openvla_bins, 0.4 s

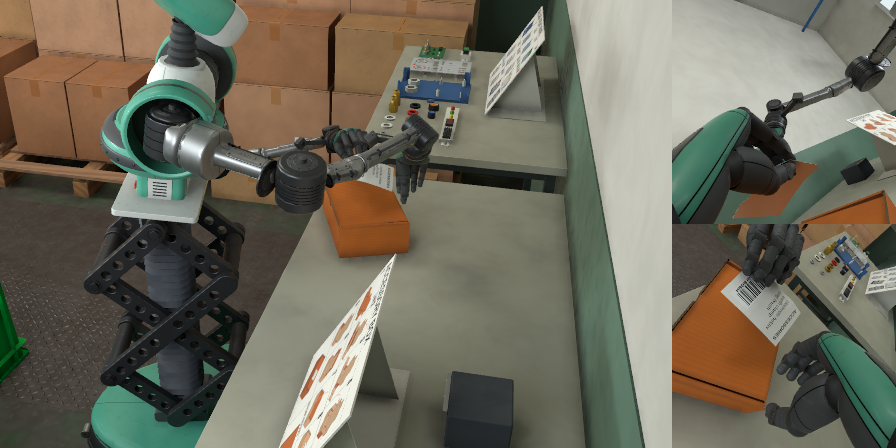R 157 -73 1825, -3 88 47, 0 -47 88, 36, tips 15 21 124, 21 73 126, 4 73 125, -12 74 121, -27 75 109. L 43 -150 1908, 26 75 -61, -15 65 75, 0, tips 15 -42 124, 20 -53 125, 4 -53 125, -12 -49 121, -28 -51 110. Base. Camera 993, 2 -87 -49

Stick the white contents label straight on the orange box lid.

128 128 128 128 128 128 95 128 128 128 128 128 128 128 128 128 128 128 128 128 128 128 125 137 129 128 131 130 0 128 128 128 128 128 128 128 128 128 128 128 128 128 128 128 128 128 128
